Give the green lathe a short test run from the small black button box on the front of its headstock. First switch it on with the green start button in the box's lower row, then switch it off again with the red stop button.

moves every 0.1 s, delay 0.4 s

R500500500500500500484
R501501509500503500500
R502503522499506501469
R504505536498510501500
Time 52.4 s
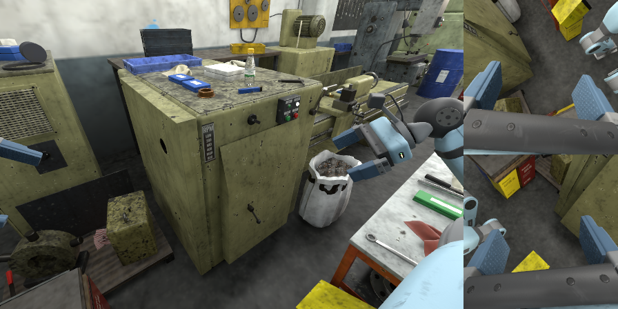C533 R563570352423562515504481598094e646602281 L417557313572563530503540408094e358589223

R505507547498514501484
R506508552499515501500
R506507554499516501485
R506507554498516502500
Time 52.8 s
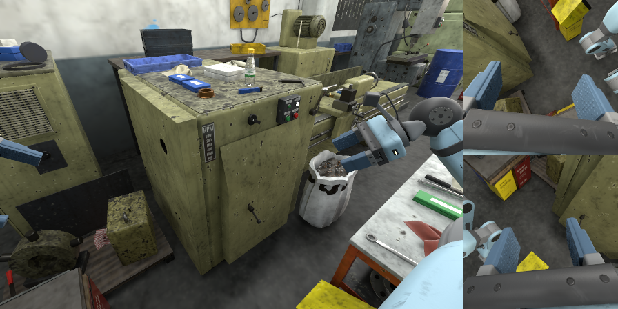C533 R564571361424562521513483598063e646601285 L417557313572563530503540408094e358589223

R507508554498516502484
R507508554499517501500e502483523
R507507554499517501484e502480525
R507507553499516501500e500480526
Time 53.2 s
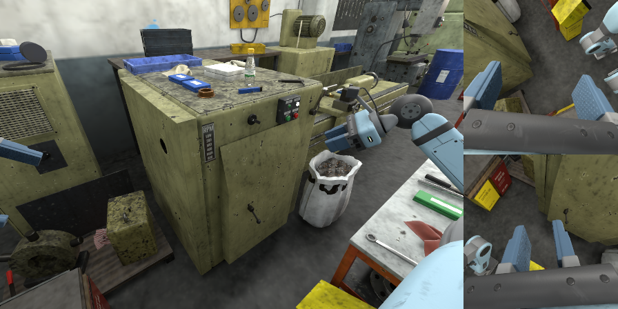C533 R566574384429561536535486592032e647596295 L417557313572563530503540408094e358589223

R507507554499516501500
R507507554498516502500
R507507553498516502500
R506506543499514501500
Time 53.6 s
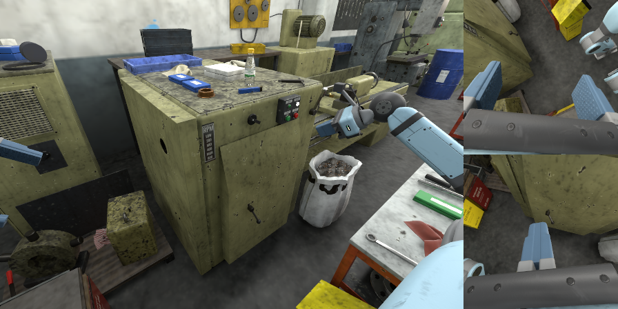C533 R569578407439561550557489582000e647588306 L417557313572563530503540408094e358588223

R504504529500509500500
R503502519500506500500
R504501517500506501500e491507510
R504502517499506501500e481529511
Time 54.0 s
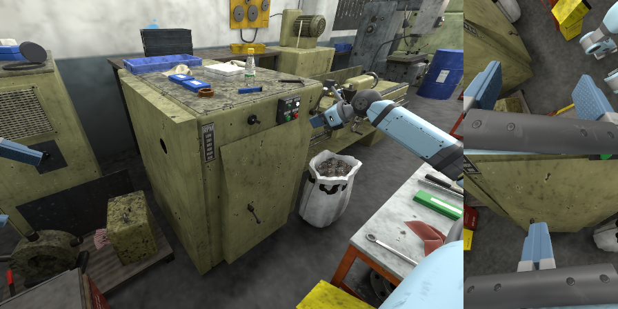C533 R572581431451561562575493566000e645577318 L417557313572563530503540408094e358588223

R502504517499505500500e476535513
R502504521500506500500e473533515
R503504527500508501500e466533520
R504504532499510501500e460531523
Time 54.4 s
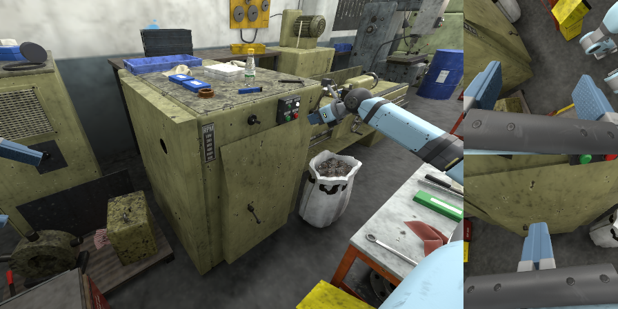C533 R574582437455562565579494560000e641580323 L417557313572563530503540408094e358589223

R505506537498511501500e455526527
R506507544498513501500e449520531
R507507549499515501500e444513534
R507508552499516501500e443504535
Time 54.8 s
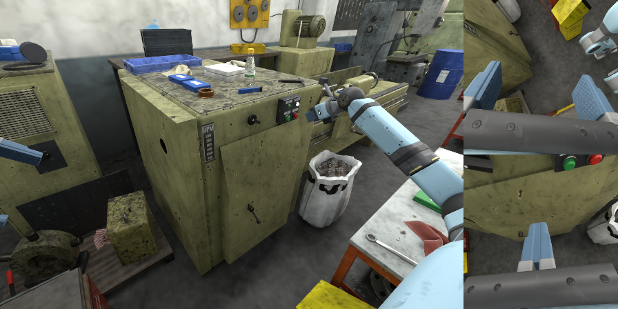C533 R575584449462562569586496551000e626594331 L417557313572563530503540408094e358588223

R507508547499515501500e448497532
R506505535499512501500e458494525
R504503522499508500500e471495516
R503502510500504500500
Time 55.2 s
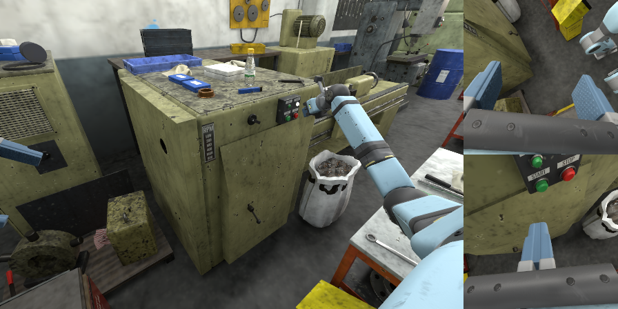C533 R578587470476563573595499532000e603600346 L417557313572563530503540408094e358589223

hold
hold
hold
R500500500
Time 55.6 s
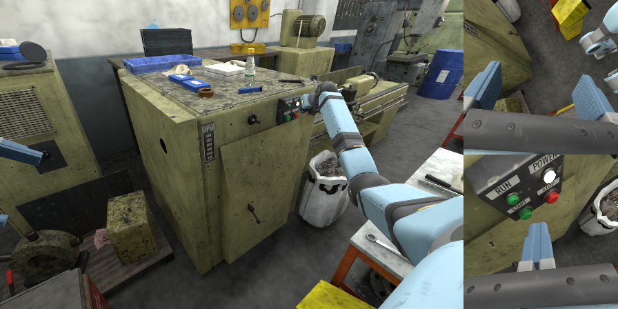C533 R579588481484565575598500521000e590597354 L417557313572563530503540408094e359588223

R500501500
R498509501e492505499
R495521502e483511498
R492531504e475515498
R490535506e469515499
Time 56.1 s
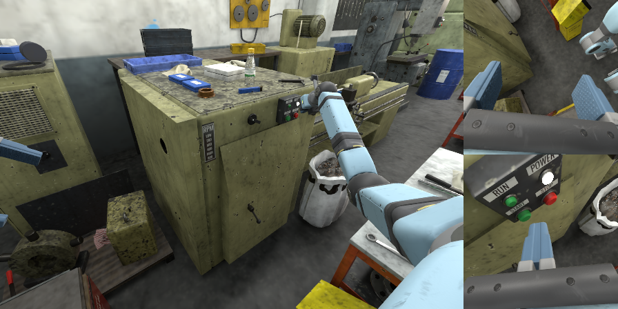C533 R579588481484564575598500520000e590597354 L417557313572563530503540408094e358588224

R488530508e469509502
R488522511e472501505
R489513512e478495507
R491506511e483492507
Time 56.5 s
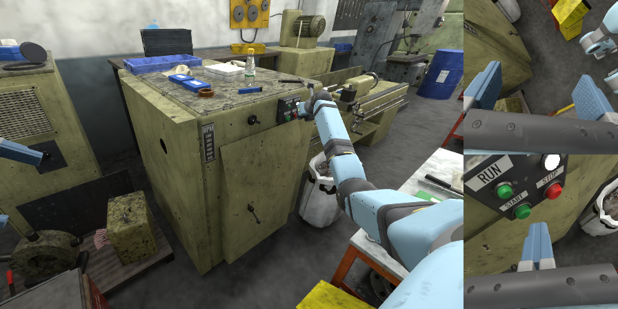C533 R576600482484564575598500521000e579603353 L417557313572563530503540408094e358589223

R493501508
R495500506
R497500504
R498500502
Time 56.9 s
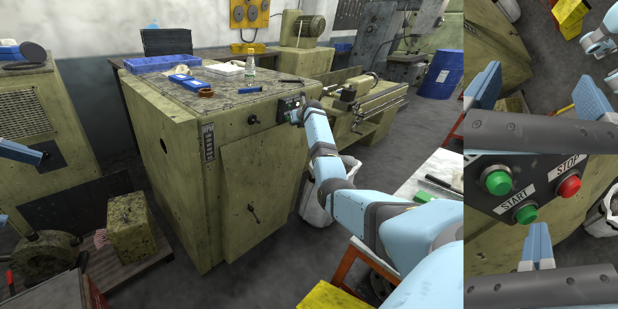C533 R571607487484564575598500520000e570602356 L417557313572563530503540408094e358588223

hold
hold
R503500496
R508500491
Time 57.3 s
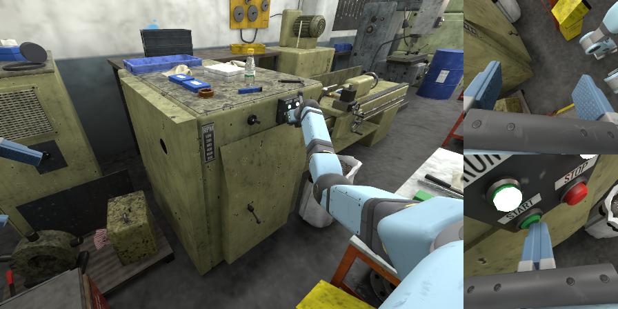C533 R570607489485564575598500520000e568600357 L417557313572563530503540408094e358589223

R515499492
R521498497
R525498505
R525500513
R518501519
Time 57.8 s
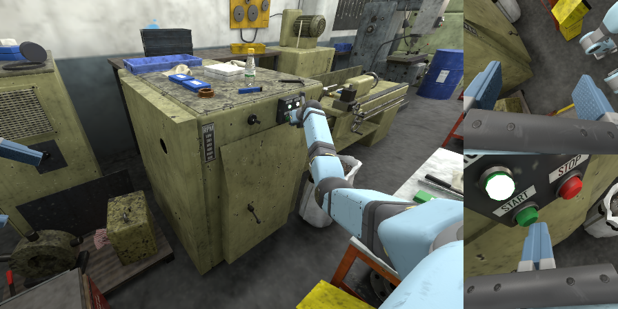C533 R574607486484564575598500520000e570603355 L417557313572563530503540408094e359589223

R510501520
R500500517
R495500513
R493500509
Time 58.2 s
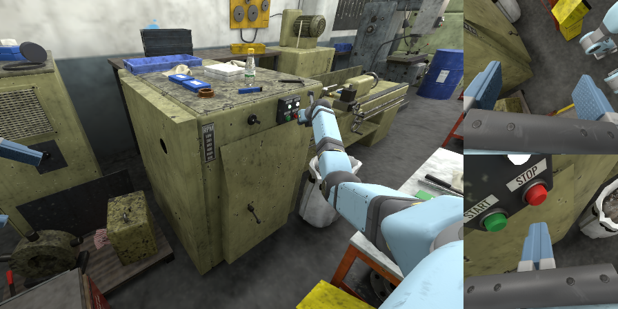C533 R583607491484564575598500520000e574595359 L417557313572563530503540408094e358589223

R495500506
R497500504
hold
hold
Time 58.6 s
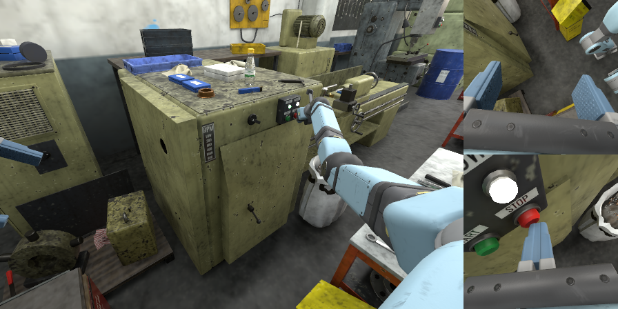C533 R583607497484564575598500520000e573585364 L417557313572563530503540408094e358589223

R504500494
R510499485500500500528
R516495474
R519490465500500500540
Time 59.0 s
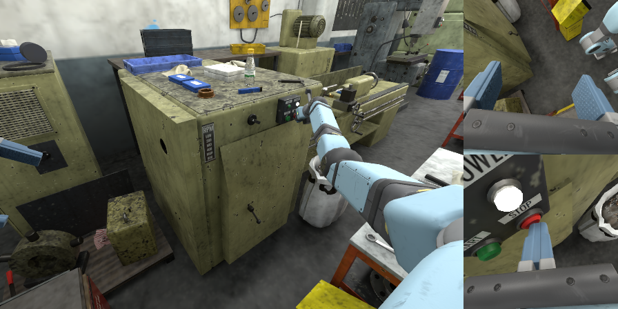C533 R582607498484565575598500520000e572584365 L417557313572563530503540408094e358589224

R518486457500500500540e519541471
R515483453500500500540e519537470
R512480454500500500532e506531475
R510480458e495524482
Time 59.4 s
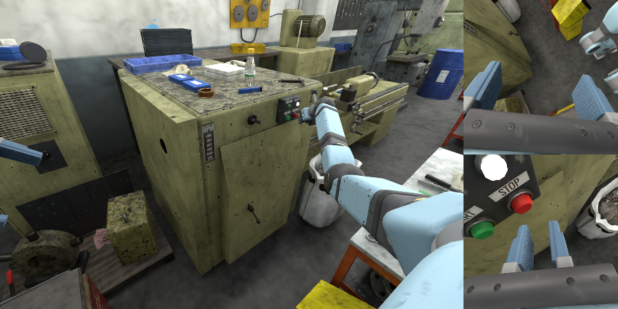C533 R589604485485564575598500520052e577598357 L417557313572563530503540408094e358589223

R508485468e496517487
R506490478
R503495489
hold
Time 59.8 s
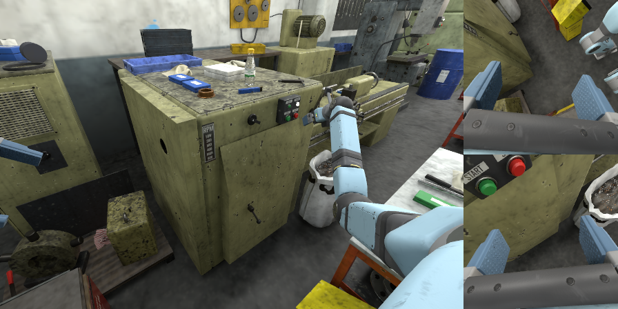C533 R594596466485564575598500520094e580612346 L417557313572563530503540408094e359589223

R500500500
hold
hold
hold
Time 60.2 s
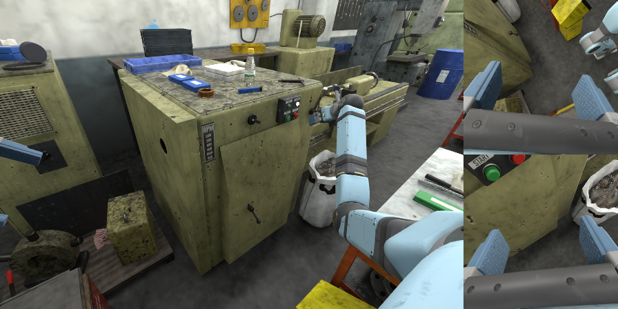C533 R595594462485564575598500520094e580615344 L417557313572563530503540408094e358588223

hold
hold
hold
hold
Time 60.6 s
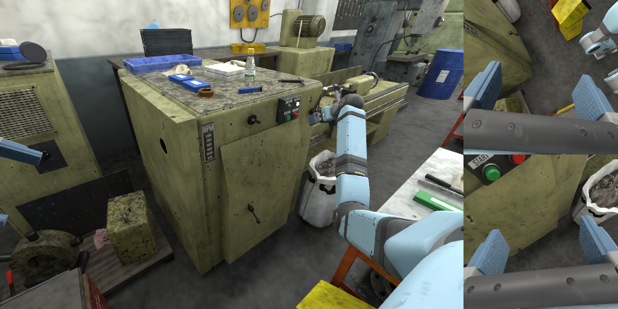C533 R595594462485564575598500520094e580615344 L417557313572563530503540408094e358588223

hold
hold
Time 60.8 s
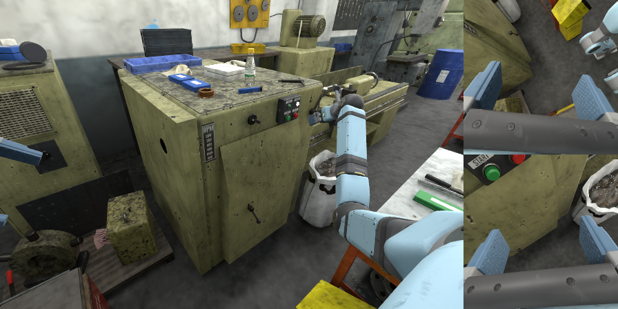C533 R595594462485564575598500520094e580615344 L417557313572563530503540408094e358588223

hold
hold
hold
hold
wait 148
done
